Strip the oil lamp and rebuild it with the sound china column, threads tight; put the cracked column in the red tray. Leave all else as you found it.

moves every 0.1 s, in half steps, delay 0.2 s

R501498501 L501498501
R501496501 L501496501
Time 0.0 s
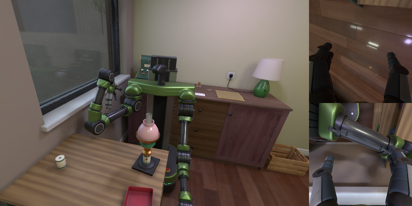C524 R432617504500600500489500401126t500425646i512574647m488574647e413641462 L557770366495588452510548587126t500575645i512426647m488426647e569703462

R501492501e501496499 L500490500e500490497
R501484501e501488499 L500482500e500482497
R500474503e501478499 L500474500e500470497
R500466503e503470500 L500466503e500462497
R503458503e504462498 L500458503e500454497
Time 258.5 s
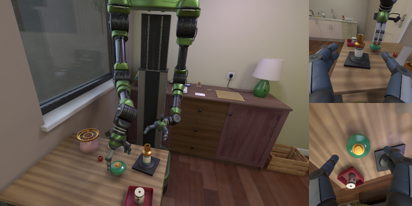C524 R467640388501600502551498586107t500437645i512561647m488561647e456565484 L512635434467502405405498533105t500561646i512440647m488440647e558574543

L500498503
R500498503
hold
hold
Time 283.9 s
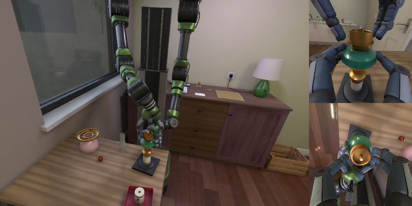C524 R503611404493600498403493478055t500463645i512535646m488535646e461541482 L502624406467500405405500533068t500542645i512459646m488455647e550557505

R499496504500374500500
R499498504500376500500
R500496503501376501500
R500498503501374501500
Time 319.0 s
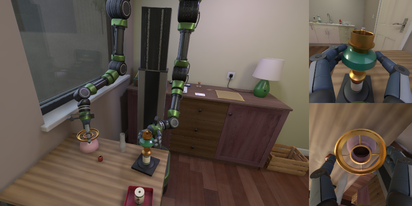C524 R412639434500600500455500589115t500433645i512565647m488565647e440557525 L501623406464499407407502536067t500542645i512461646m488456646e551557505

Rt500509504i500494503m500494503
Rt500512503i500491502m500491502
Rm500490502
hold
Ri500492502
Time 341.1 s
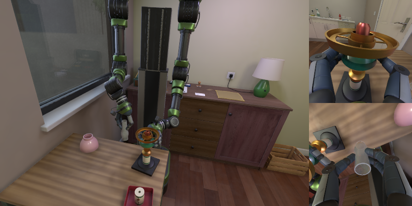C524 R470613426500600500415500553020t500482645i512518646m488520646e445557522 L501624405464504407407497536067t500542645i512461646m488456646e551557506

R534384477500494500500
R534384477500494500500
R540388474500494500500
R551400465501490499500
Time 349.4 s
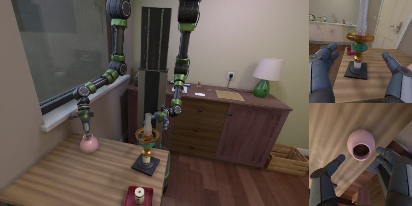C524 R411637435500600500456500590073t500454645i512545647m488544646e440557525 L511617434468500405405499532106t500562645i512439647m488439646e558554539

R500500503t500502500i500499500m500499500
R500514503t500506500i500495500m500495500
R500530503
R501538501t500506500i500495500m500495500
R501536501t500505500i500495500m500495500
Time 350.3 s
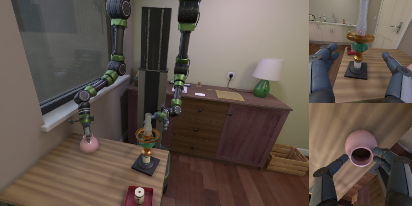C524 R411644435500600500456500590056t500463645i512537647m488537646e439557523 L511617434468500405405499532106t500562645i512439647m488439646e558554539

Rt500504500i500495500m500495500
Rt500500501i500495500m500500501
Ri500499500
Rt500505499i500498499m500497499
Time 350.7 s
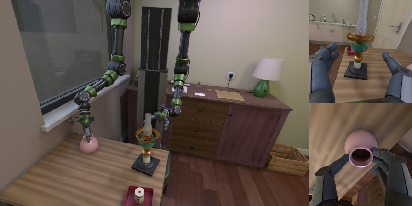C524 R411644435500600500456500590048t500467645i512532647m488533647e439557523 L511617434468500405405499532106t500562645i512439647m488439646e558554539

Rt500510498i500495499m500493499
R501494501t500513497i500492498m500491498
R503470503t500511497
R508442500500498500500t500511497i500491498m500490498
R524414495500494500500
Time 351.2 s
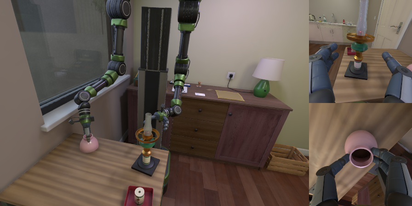C524 R411643435500600500456500590046t500469645i512532646m488533647e440557523 L511617434468500405405499532106t500562645i512439647m488439646e558554539

R542398489500490500500t500510498
R559394483500486500500
R571398478500484500500
R577400475500482500500
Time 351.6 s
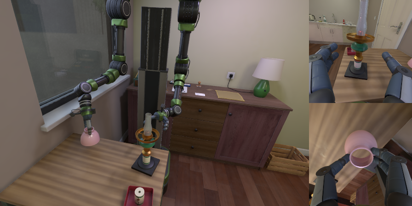C524 R418626433500600500451500587046t500469645i512531646m488533647e442557527 L511617434468500405405499532106t500562645i512439647m488439646e558554539

R577402475501482499500
R577402475501482499500
R577402475501482499500
R578402476500482500500
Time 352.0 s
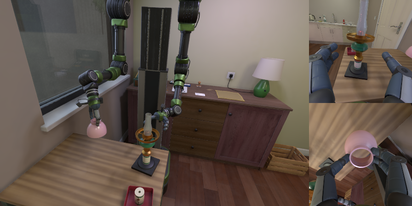C524 R432608428499600500441500581046t500469645i512531646m488533646e442557526 L511617434468500405405499532106t500562645i512439647m488439646e558554539

R577402475500482500500
R575402477500482500500
R575402477501482499500
R577404478501482499500
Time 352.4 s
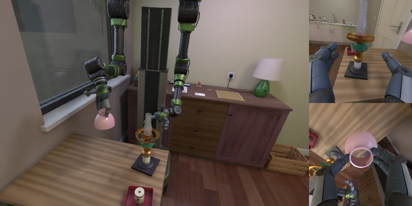C524 R444592424499600500433499575046t500469645i512531646m488533646e443557521 L511617434468500405405499532106t500562645i512439647m488439646e558554539

R578402476499482499500
R578402476499482499500
R577402475500480500500
R581408473501480499500
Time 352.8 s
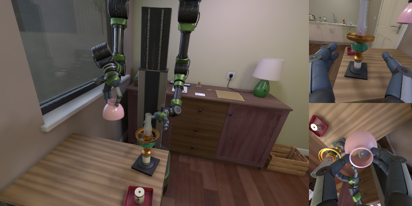C524 R460572418499600500424500565046t500469645i512531646m488533646e445554508 L511617434468500405405499532106t500562645i512439647m488439646e558554539

R588416472501478499500
R599434468501476499500
R607452465500474500500
R614474463500474500500
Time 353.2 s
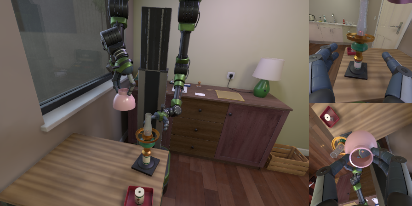C524 R476557413499600500416499554046t500469645i512531646m488533646e450549493 L511617434468500405405499532106t500562645i512439647m488439646e558554539

R614494466500474500500
R599530471499476499500
R574566478499482499500
R540598488499490499500
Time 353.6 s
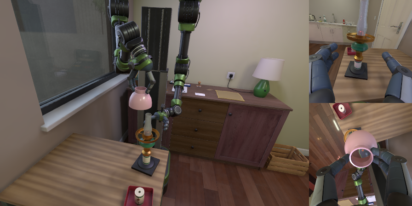C524 R494555407499600501409498542046t500469645i512531646m488533646e457544485 L512617434468500405405499532106t500562645i512439647m488439646e558554540

R514614496
R500620503
R496616504
R497596503
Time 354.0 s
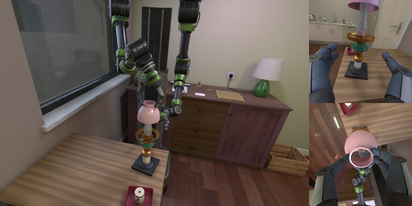C524 R502572404499600500407499536046t500469645i512531646m488533646e460544487 L512617434468500405405499532106t500562645i512439647m488439646e558554540

R497574503
R499542501
hold
hold
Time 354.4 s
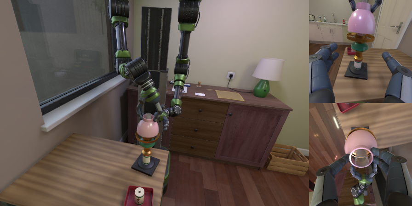C524 R502589404499600500407499536046t500469645i512531646m488533646e458547491 L512617434468500405405499532106t500562645i512439647m488439646e558554540

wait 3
R500500503
R500500503501500499500
R502502504
R502504504503500500500
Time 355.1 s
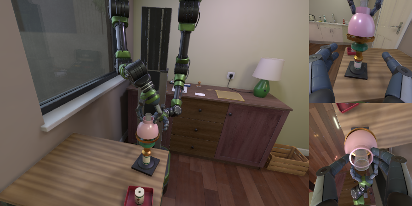C524 R502591404499600500407499536046t500469645i512531646m488533646e458547492 L512617434468500405405499532106t500562645i512439647m488439646e558554540

R500508503
R500510503
R497512503
R499512504
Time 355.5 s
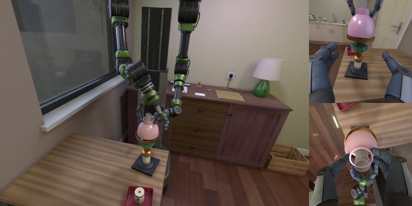C524 R502592404499600501407499536046t500469645i512531646m488533646e458547491 L512617434468500405405499532106t500562645i512439647m488439646e558554540

R499510501
hold
hold
hold
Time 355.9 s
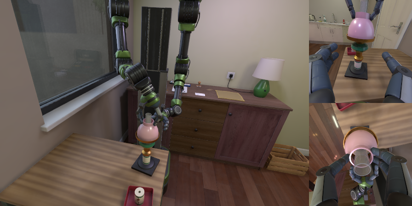C524 R502594405499600502407499536046t500469645i512531646m488533646e458547491 L512617434468500405405499532106t500562645i512439647m488439646e558554540

R499500504t500508498i500493499m500493499 L504498517
R499496504t500503500i500498500m500498500 L509498532
R499476504t500499500i500501500m500501500 L513500545
R500452503t500498500i500502500m500502500 L515500549
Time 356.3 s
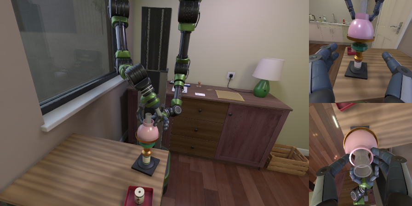C524 R502595404499600502407499536046t500469645i512532646m488533647e458547492 L512617436468500405405499532106t500562645i512439647m488439646e558554541

R499424501t500497500i500503500m500503500 L515500546
R499406504t500496500i500504500m500504500 L513498542
R492400517t500487500i500512500m500511500 L508498526
R485408535t500480500i500519500m500519500 L504498514
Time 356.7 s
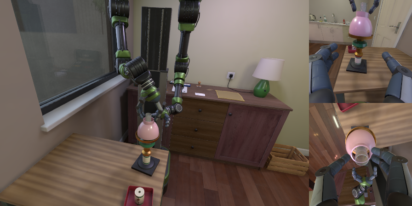C524 R502583405499600501407499536052t500466645i512535647m488536647e458546490 L515617444468500405405499532106t500562645i512439647m488439646e558552548

R472436561t500478500i500521500m500520500
R462466584
R458486594
R461492591
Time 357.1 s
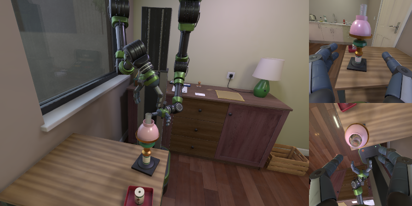C524 R499571412499600501407499536091t500446645i512553647m488554647e458547492 L516617446468500405405499532106t500562645i512439647m488439646e558551549

R467494575
R474498558
R485500532
R494500516
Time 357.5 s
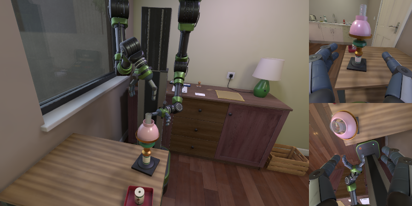C524 R491569428500600501407499536099t500441645i512558647m488558647e452553506 L515617446468500405405499532106t500562645i512439647m488439646e558551549

hold
hold
hold
hold
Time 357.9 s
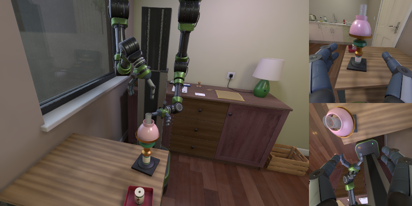C524 R491569430499600501407499536099t500441645i512558647m488558647e452554508 L515617446468500405405499532106t500562645i512439647m488439646e558551549

R499498501
hold
hold
hold
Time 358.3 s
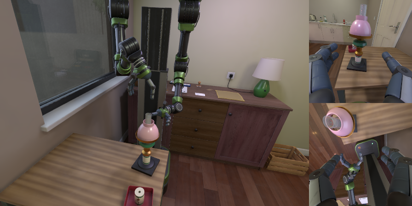C524 R491569430499600501407499536099t500441645i512558647m488558647e452554508 L515617446468500405405499532106t500562645i512439647m488439646e558551549

hold
hold
hold
hold
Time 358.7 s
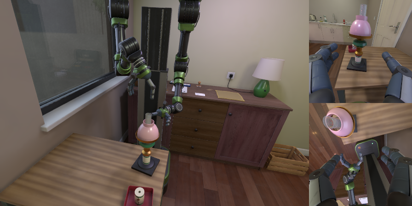C524 R491569430499600502407499536099t500441645i512558647m488558647e452554508 L515617446468500405405499532106t500562645i512439647m488439646e558551549

done
